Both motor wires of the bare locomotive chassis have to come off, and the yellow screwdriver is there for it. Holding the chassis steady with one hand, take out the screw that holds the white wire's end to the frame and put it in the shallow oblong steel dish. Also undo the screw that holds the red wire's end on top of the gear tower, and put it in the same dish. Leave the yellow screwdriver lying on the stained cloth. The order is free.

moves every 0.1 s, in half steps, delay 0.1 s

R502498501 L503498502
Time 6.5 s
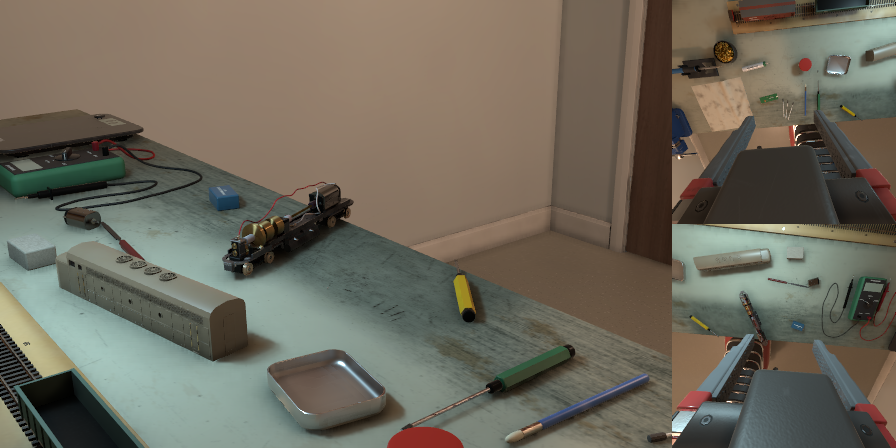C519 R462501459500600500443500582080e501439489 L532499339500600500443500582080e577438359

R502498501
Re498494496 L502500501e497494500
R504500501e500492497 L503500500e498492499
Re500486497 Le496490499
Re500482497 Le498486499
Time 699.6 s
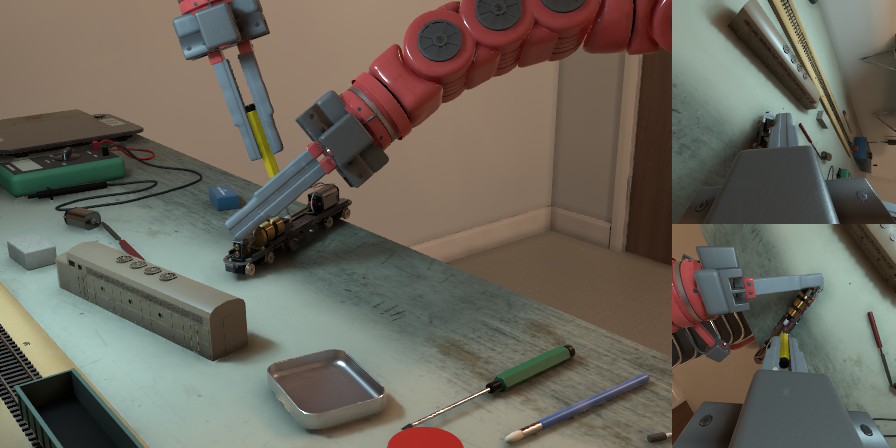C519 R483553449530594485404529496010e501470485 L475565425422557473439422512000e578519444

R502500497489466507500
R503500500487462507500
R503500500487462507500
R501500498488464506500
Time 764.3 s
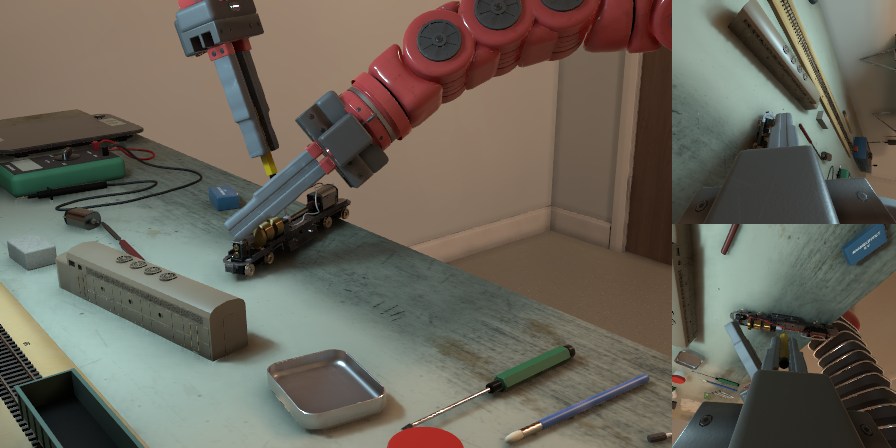C519 R482553448529595486542501591010e501455463 L475565425422557473439422512000e578518444

R504496501496490502500
R502498501493480502500
R503498500493480502500
R502500501
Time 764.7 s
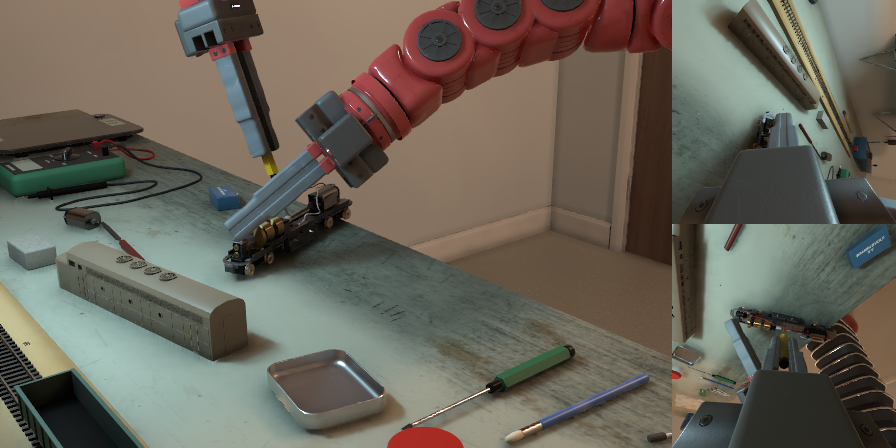C519 R482553448529595486536503593010e500455464 L475565425422557473439422512000e578518444

hold
hold
R503498500
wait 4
R503498500
hold
hold
R503498500
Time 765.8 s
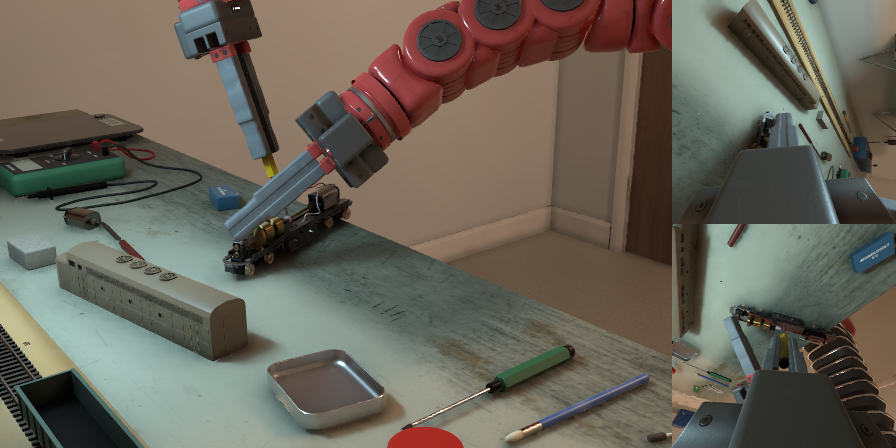C519 R482553448529595486533504594010e500455464 L475565425422557473439422512000e578518444

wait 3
R503498500
hold
hold
R503500500
hold
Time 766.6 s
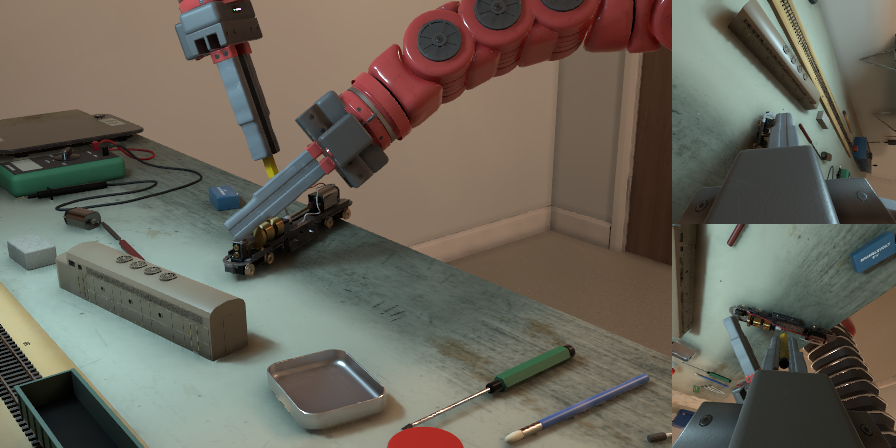C519 R482553448529595486533504594010e500455464 L475565425422557473439422512000e578518444

hold
R504500501496490502500
R504498501493478505500
R503500500491468505500
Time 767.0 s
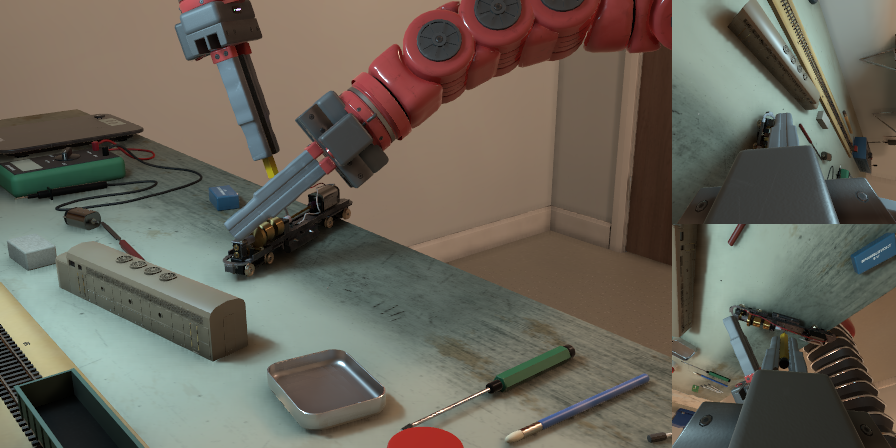C519 R482553448529595485531505595010e500455464 L475565425422557473439422512000e578518443

R503500500491468505500
R504500501492476504500
hold
hold
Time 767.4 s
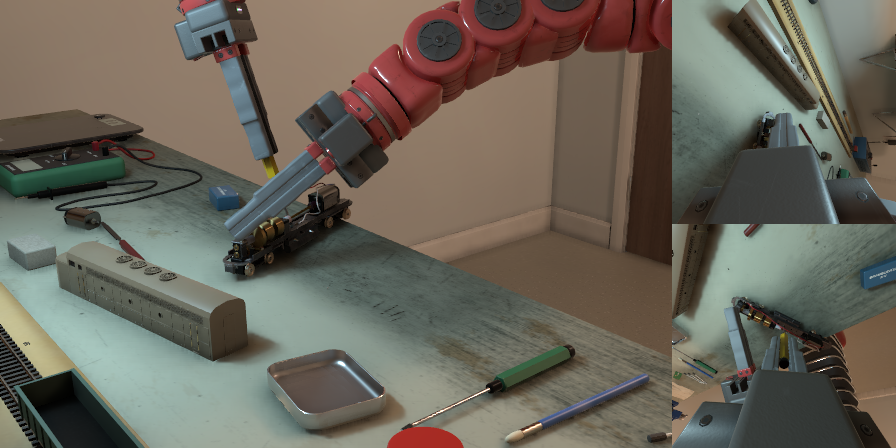C519 R482553448529595485515511598010e499454464 L475565425422557473439422512000e578518443

hold
hold
R506498499498488503500
R506498499493474505500
R503500500491464505500
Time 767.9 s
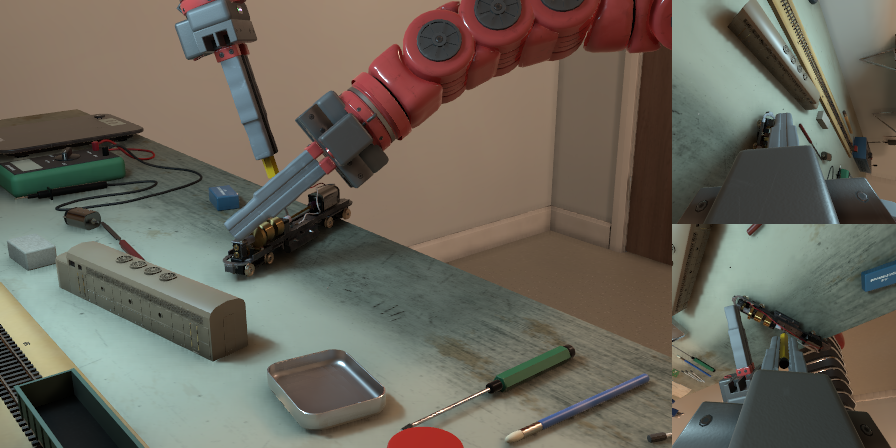C519 R482553448528595485512512599010e499454465 L475565425422557473439422512000e578518443

R503500500489462504500
R502500501490472503500
hold
hold
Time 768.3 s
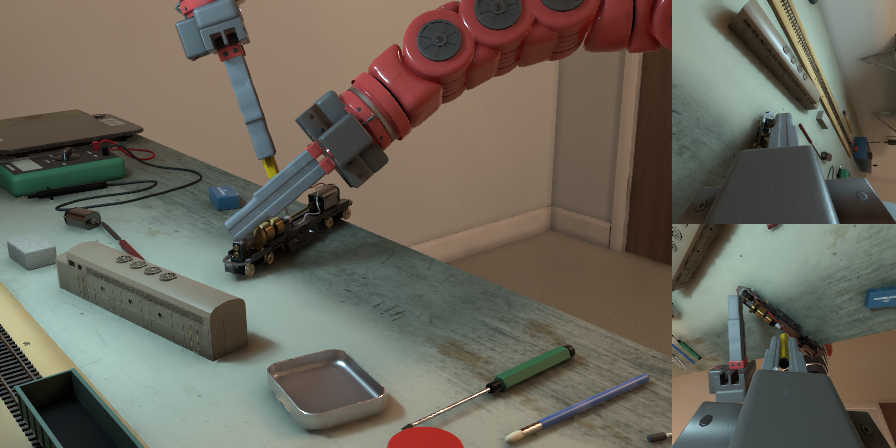C519 R482553448529595486493517598010e499453465 L475565425422557473439422512000e578518444

hold
hold
hold
hold
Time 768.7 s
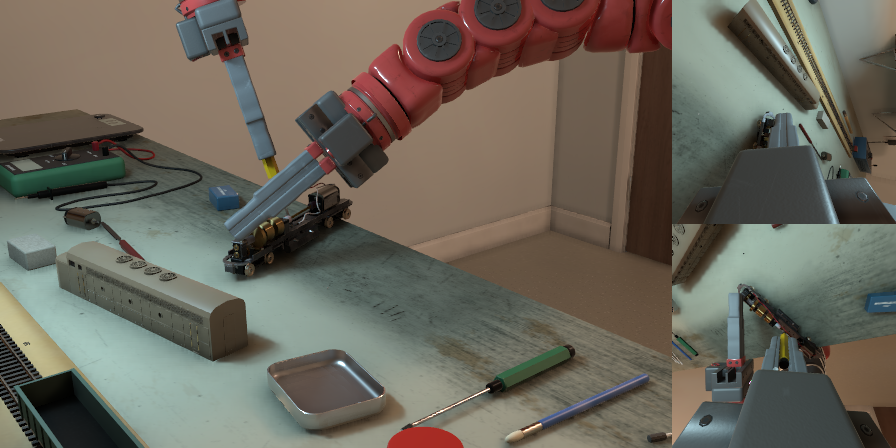C519 R482554449529595485490518598010e498453465 L475565425422557473439422512000e578518443

hold
hold
hold
hold
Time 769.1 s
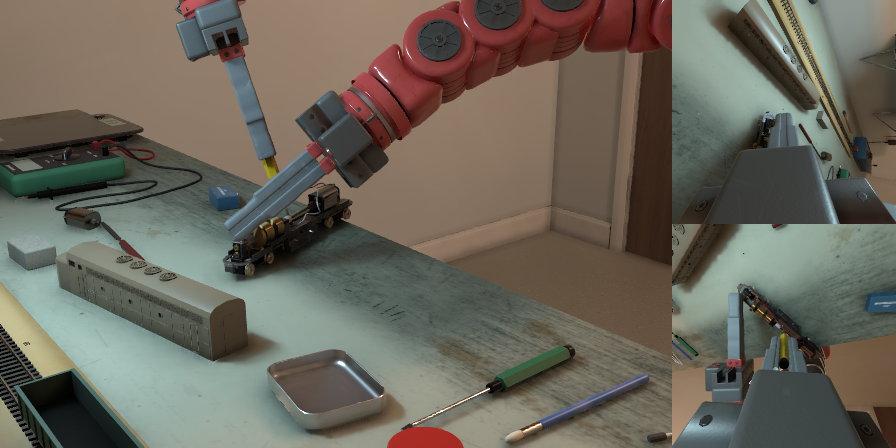C519 R482554448529595485490518598010e498453465 L475565425422557473439422512000e578518444

hold
hold
hold
hold
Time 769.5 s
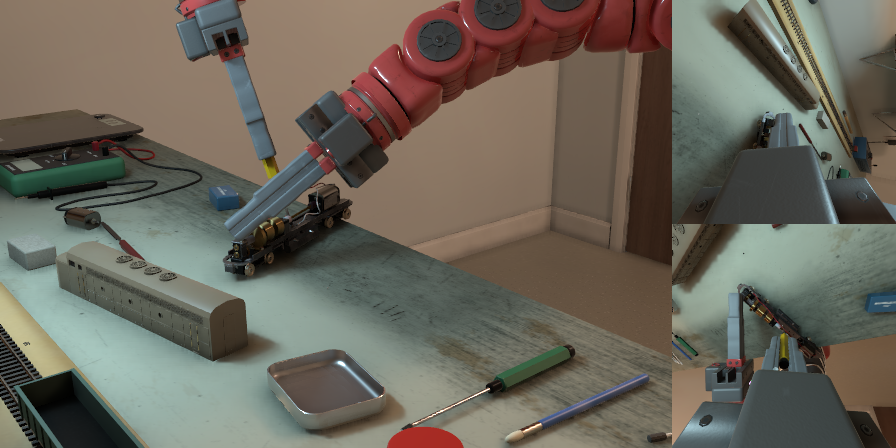C519 R482554448529595485490518598010e498454465 L475565425422557473439422512000e578518444

hold
hold
hold
hold
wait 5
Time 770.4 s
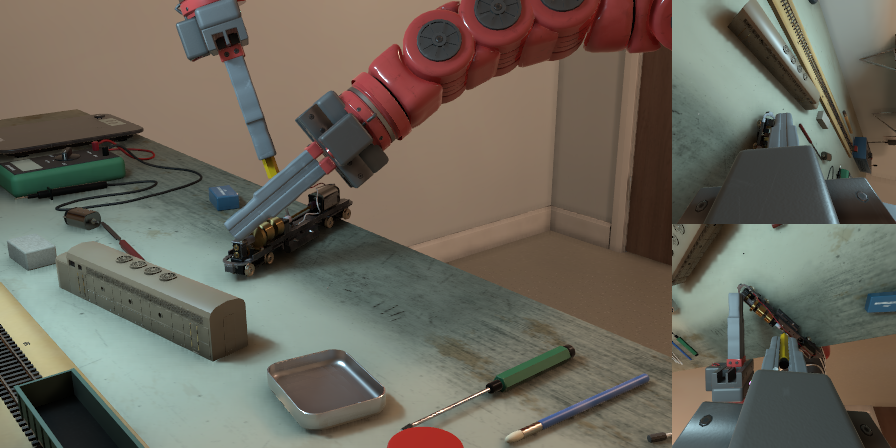C519 R483554448529595485490518598010e498454465 L475565425422557473439422512000e578518444

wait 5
R503494500
R500492500
R498490499
R497490500
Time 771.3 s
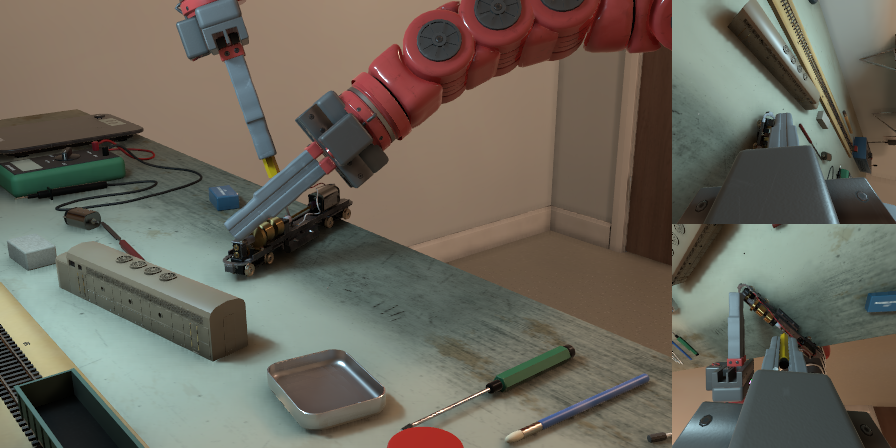C519 R483553448529595485490518598010e498453465 L475565425422557473439422512000e578518444

R497492500
hold
hold
hold
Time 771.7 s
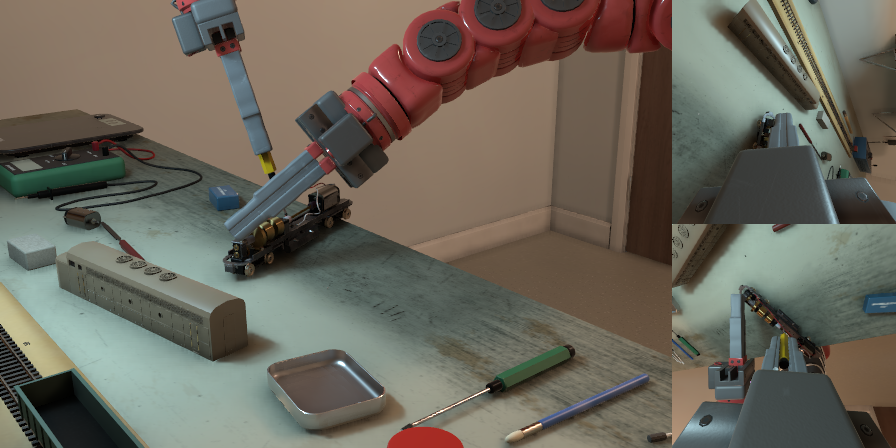C519 R482552448529595485490518598010e498453465 L475565425422557473439422512000e578518444

hold
hold
hold
hold
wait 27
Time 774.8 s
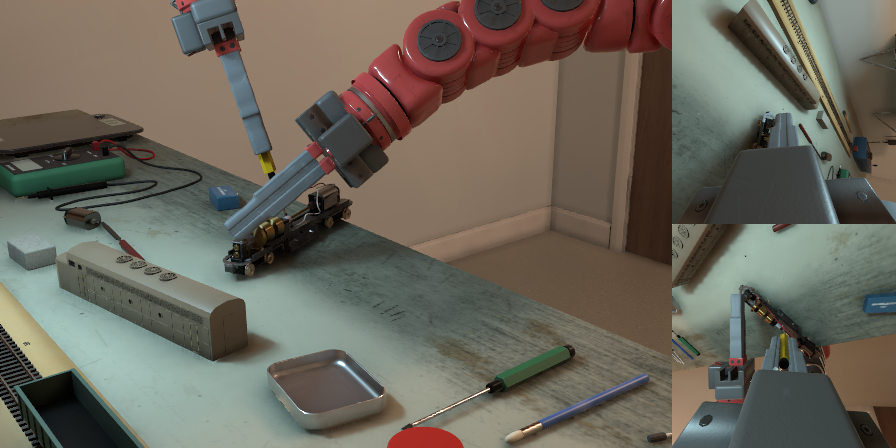C519 R482552448529595485490518598010e498453465 L475565425422557473439422512000e578518444

R502490501
R499486502
R499486502
hold
hold
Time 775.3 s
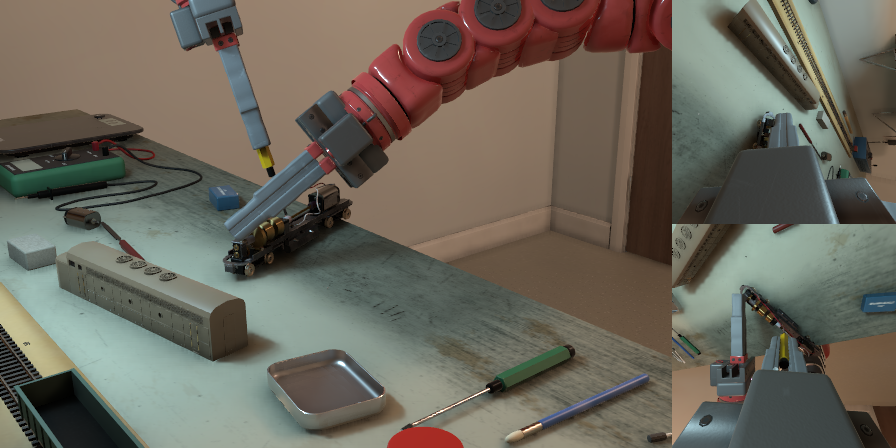C519 R481551449529595485490518598010e498452466 L475565425422557473439422512000e578518444

hold
hold
hold
Re512514491
Re521532486
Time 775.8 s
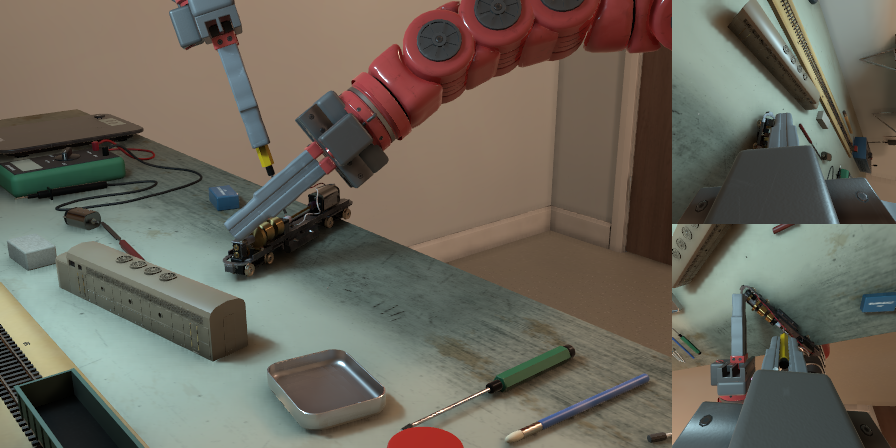C519 R481551449529595485490518598010e498452466 L475565425422557473439422512000e578518444

Re530540481
R500496500502500501500e533548480 Le495496496
Re532552485 Le497496498
Re527556491
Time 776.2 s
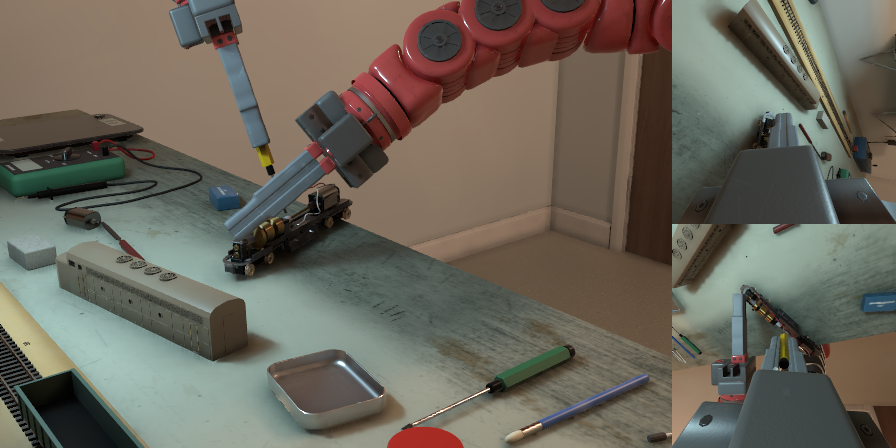C519 R481551449529595485491518598010e502456463 L475565425422557473439422512000e578519444

Re523554500
Re521552509
R503498500e515552517
Re511552524
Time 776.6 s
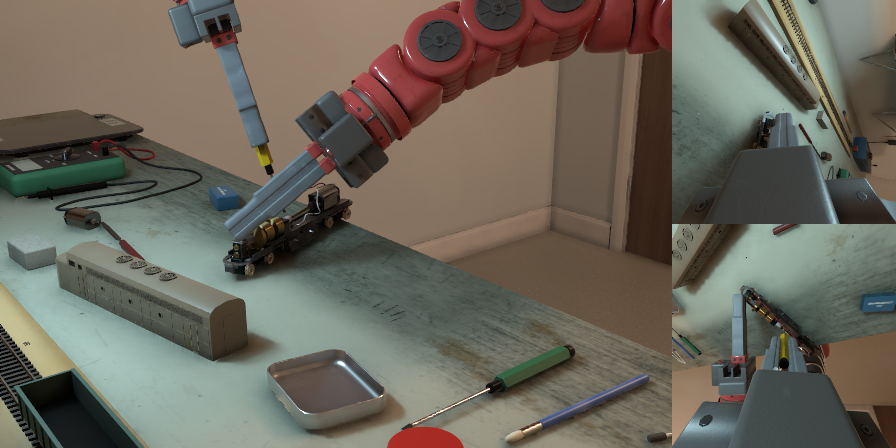C519 R481551449529595486490518598010e507465463 L475565425422557473439422512000e578518444

Re508548529
Re502546532
Re499546537
Re496542538
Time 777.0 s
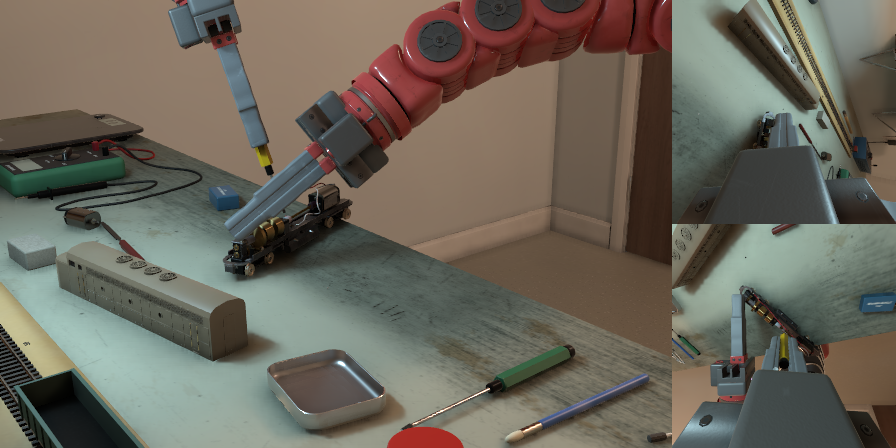C519 R481550449528595486490518598010e509473467 L475565425422557473439422512000e578519444

Re493538535
R506498499
R506498499
hold
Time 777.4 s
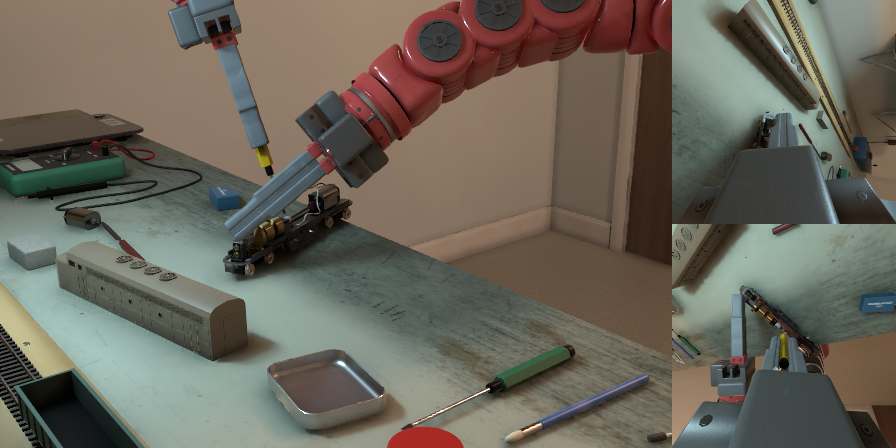C519 R481551449529595486490518598010e508479472 L475565425422557473439422512000e578519444

hold
hold
hold
Re500490487
Re501478476
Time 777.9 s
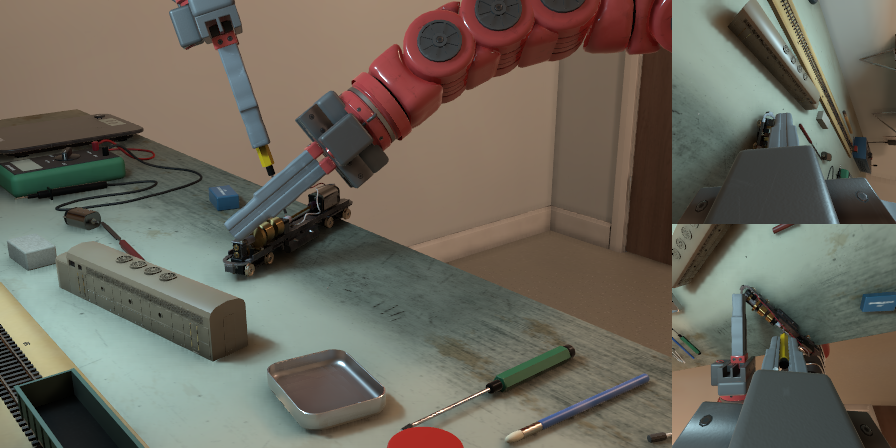C519 R481551449529595485490518598010e508479473 L475565425422557473439422512000e578519444

R500496500e502468468
R502498501e502464466
Re500460464
Re496458466
